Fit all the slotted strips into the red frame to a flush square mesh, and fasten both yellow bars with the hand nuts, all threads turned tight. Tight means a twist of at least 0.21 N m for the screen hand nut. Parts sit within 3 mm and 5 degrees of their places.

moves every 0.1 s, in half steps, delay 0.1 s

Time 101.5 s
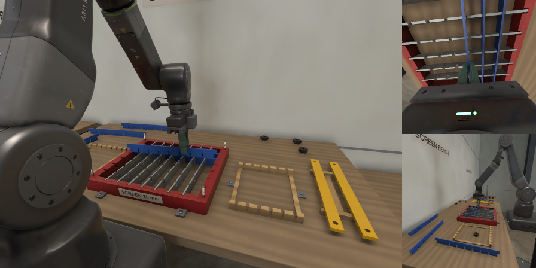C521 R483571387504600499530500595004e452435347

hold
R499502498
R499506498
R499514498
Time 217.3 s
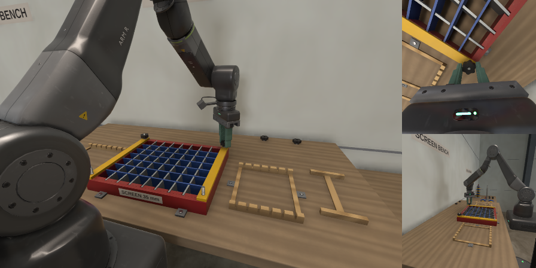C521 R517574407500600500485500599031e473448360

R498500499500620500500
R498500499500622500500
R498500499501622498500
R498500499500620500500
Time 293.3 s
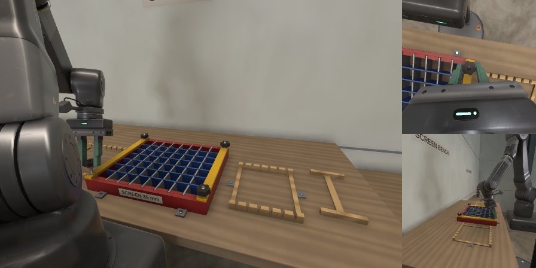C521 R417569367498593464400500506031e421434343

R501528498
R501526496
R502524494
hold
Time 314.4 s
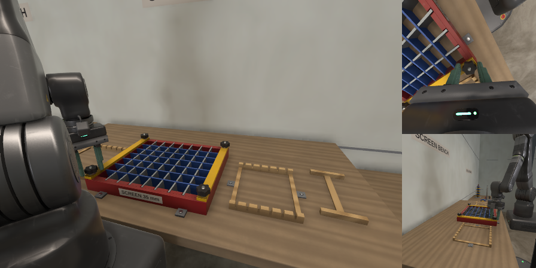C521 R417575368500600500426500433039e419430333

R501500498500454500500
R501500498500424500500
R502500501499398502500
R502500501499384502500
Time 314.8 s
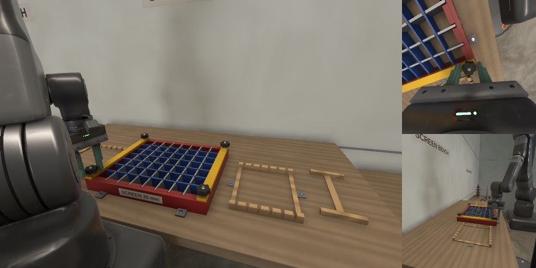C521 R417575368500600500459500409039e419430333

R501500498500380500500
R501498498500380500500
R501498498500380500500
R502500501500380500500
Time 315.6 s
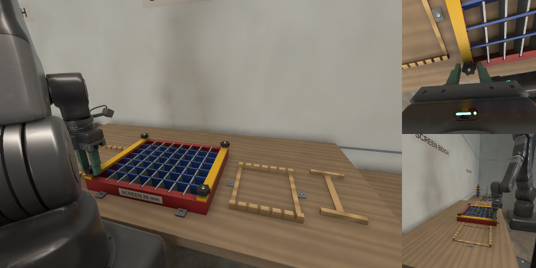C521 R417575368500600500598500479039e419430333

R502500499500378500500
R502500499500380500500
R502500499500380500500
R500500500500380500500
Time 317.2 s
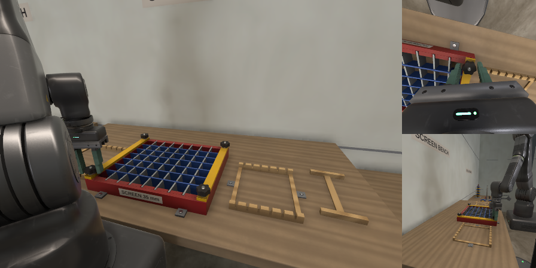C521 R417575368501600500401501484039e419430333

R502500499499472502500
R502500499
hold
hold
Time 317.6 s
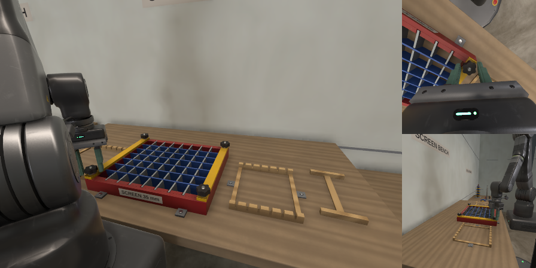C521 R417575368500600500406500465032e419430333

hold
R502498501500516500500
R502498501501544498500
R502498501501576498500
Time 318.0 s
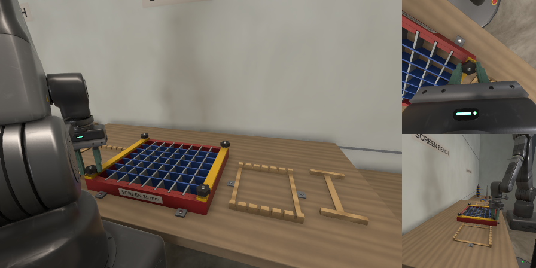C521 R417575368500600500404500473032e419430333

R502498501501602498500
R502498501501616498500
R502498501501620498500
R502498499501620498500
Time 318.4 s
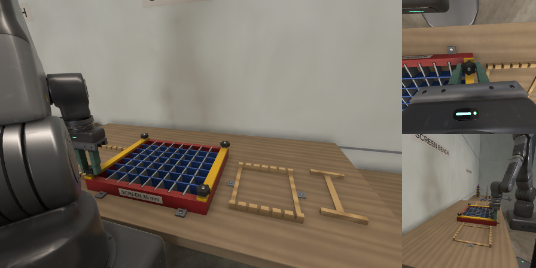C521 R417575368500600500412500547032e419430333

R502498499501620498500
R502498499500620500500
R502498499500620500500
R502498499500622500500
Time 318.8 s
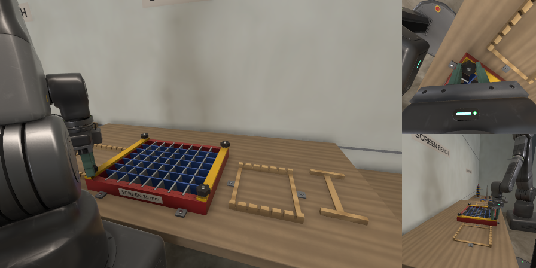C521 R417575368500600500481500598032e419430333

R502498501500622500500
R502498501500620500500
R502498501500620500500
R502498501500622500500
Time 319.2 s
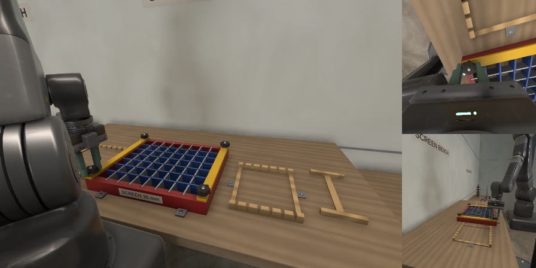C521 R417575368500600500564500577032e419431333

R502498501500622500500
R502498501500620500500
R502498501500620500500
R502498501500622500500
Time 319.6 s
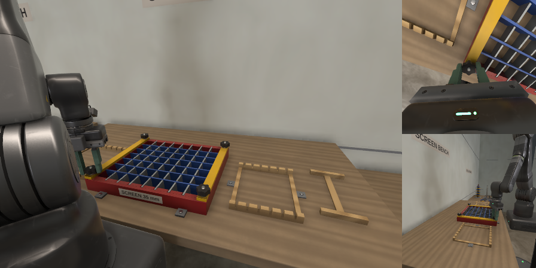C521 R417575368500600500600500498032e419431333

R502498501500622500500
R502498501500620500500
R502498501500620500500
R502498501500622500500
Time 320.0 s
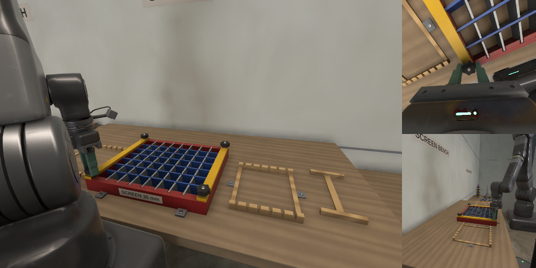C521 R417575368500600500561500421032e419431333

R502498501500622500500
R502498501500620500500
R502498501500620500500
R502498501500610500500
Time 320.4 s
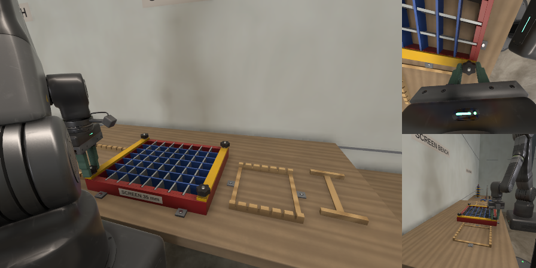C521 R417575368500600500476500403032e419431333

R502498501500592500500
R502498501500562500500
R502498501500528500500
hold
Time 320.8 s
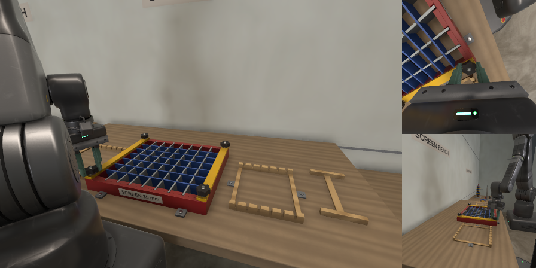C521 R417575368500600500427500432032e419431333

hold
R502498501500500500510
R502498501500500500507
hold
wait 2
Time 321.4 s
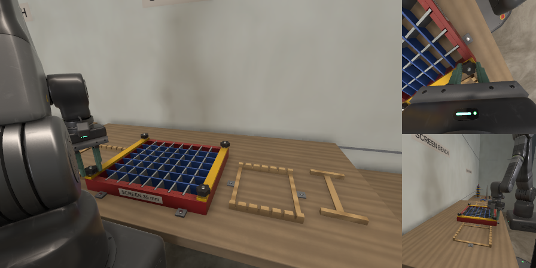C521 R417575368500600500426500433035e419431333

hold
R501500498500496500500
R501500498500486500500
R502500499500466500500
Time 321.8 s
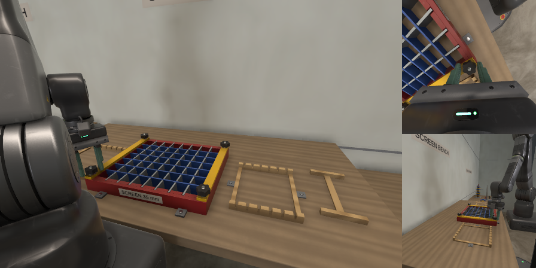C521 R417575368500600500428500431039e419431333

R502500499500430500500
R501500498500398500500
R500498500500384500500
R500498500500380500500
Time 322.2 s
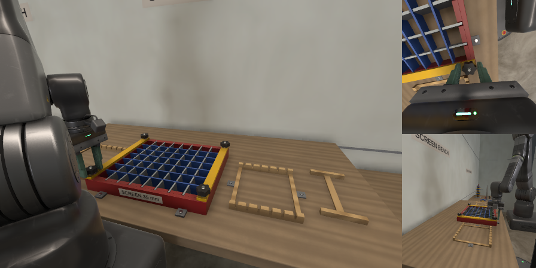C521 R417575368500600500477500403039e419431333

R502500499500380500500
R502500499500380500500
R501500498499380502500
R500498500499378502500
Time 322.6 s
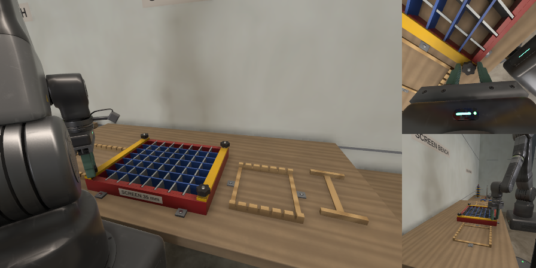C521 R417575368500600500561500421039e419431333

R502498501500378500500
R502500499500386500500
R501500498500416500500
R501500498500448500461
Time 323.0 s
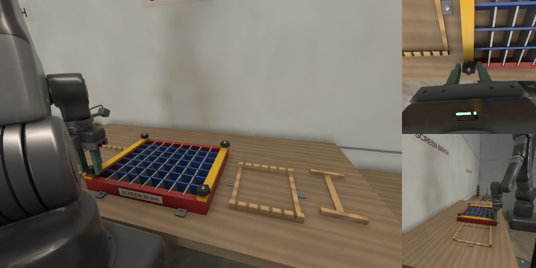C521 R417575368500600500600500493039e419431333

R501498498500476500500
hold
R502500501500500500500
R502500501500502500500
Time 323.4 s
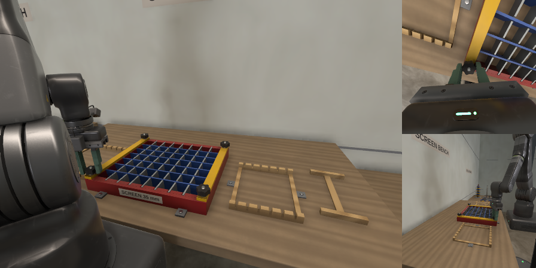C521 R417575368500600500600500510032e419431333

R502500501500514500500
R502500501500534500500
R502500501500570500500
R502500501500602500500
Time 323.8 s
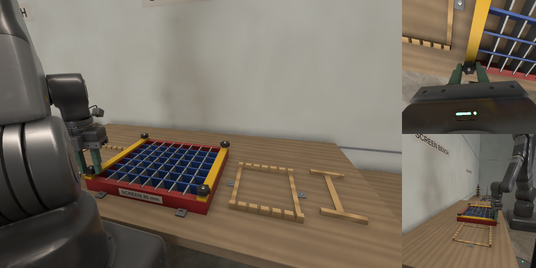C521 R417575368500600500599500483032e419431333

R502500501500618500500
R502500501500622500500
R502500501500622500500
R502500501500622500500
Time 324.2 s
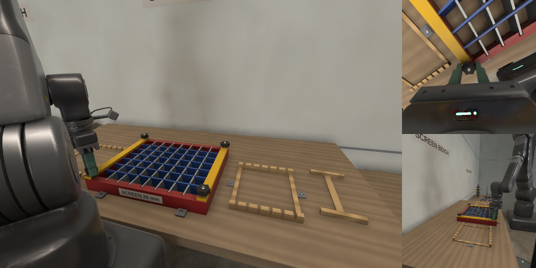C521 R417575368500600500550500413032e419431333

R502500501500622500500
R502498501500622500500
R502498499500622500500
R502500499500618500500
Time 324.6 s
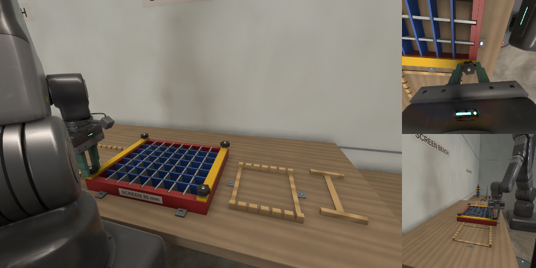C521 R417575368500600500464500407032e419431333

R502500501500588500500
R502500501500556500500
R500500500500530500500
hold
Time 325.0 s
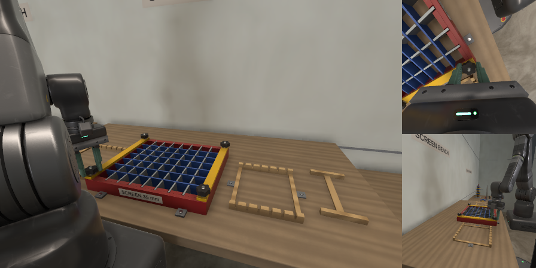C521 R417575368500600500427500431032e419431333

hold
R502500501500502500514
hold
hold
hold
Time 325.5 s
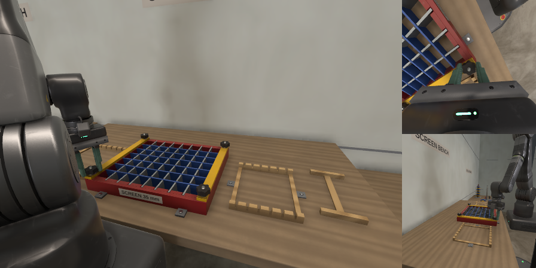C521 R417575368500600500427500432042e419431333

hold
hold
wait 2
R501484498
R501466498500500500540
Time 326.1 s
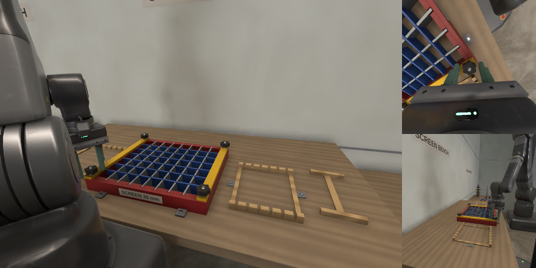C521 R417574368500600500426500432046e420430332

R502438499500500500540
R502412499500500500540
R501398498500500500540
R501400498500500500532
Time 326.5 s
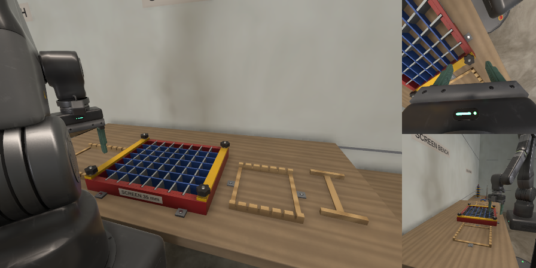C521 R417557368500600500426500432096e431424314

R500422500
R502448501
R500476500
R500494500
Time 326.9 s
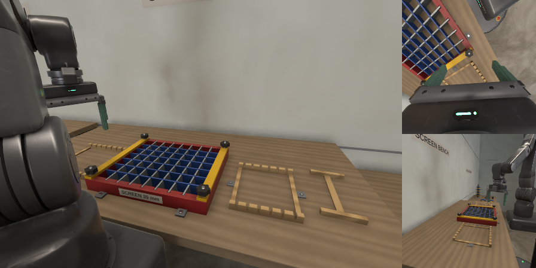C521 R417545367500600500426500432110e437423303

hold
hold
hold
hold
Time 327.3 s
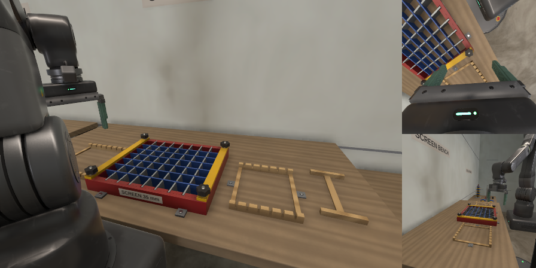C521 R417545368500600500426500432110e437423303

hold
hold
hold
hold
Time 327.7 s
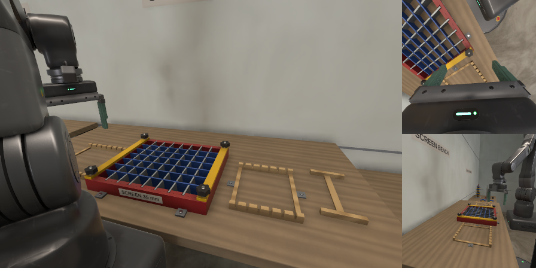C521 R417545368500600500426500432110e437423303

hold
hold
hold
hold
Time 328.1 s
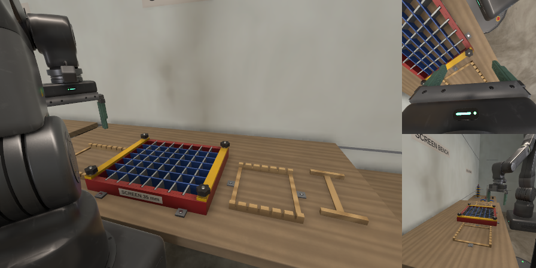C521 R417545368500600500426500432110e437423303

done
